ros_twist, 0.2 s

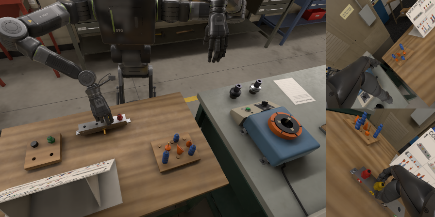R 441 -101 899, 0 0 -100, 89 46 0, 28, tips 15 25 125, 24 67 125, 6 69 125, -10 40 66, -21 39 60. L 335 351 1223, 0 0 -100, -100 0 0, 96, tips 15 12 123, 21 -106 124, 4 -106 125, -13 -107 122, -28 -104 102. Base. Camera 967 97 1640, -62 9 -78, 7 100 6

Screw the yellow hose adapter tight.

right_twist: {linear: {x: 0.000, y: 0.000, z: 0.000}, angular: {x: 0.00, y: 0.00, z: -0.06}}
right_gripper: {position: 0.022}
right_thumb: {thumb_x: 0.000, thumb_y: 0.000, thumb_z: 0.000}
right_index: {index_x: -0.005, index_y: 0.004, index_z: 0.001}
right_middle: {middle_x: 0.000, middle_y: -0.019, middle_z: 0.000}
right_ring: {ring_x: 0.000, ring_y: 0.000, ring_z: 0.000}
right_little: {little_x: 0.000, little_y: 0.000, little_z: 0.000}
left_twist: {linear: {x: 0.000, y: 0.000, z: 0.000}, angular: {x: 0.00, y: 0.00, z: 0.00}}
left_gripper: {position: 0.096}
left_thumb: {thumb_x: 0.000, thumb_y: 0.000, thumb_z: 0.000}
left_index: {index_x: 0.000, index_y: 0.000, index_z: 0.000}
left_middle: {middle_x: 0.000, middle_y: 0.000, middle_z: 0.000}
left_ring: {ring_x: 0.000, ring_y: 0.000, ring_z: 0.000}
left_little: {little_x: 0.000, little_y: 0.000, little_z: 0.000}
cmd_vel: {linear: {x: 0.000, y: 0.000}, angular: {z: 0.00}}
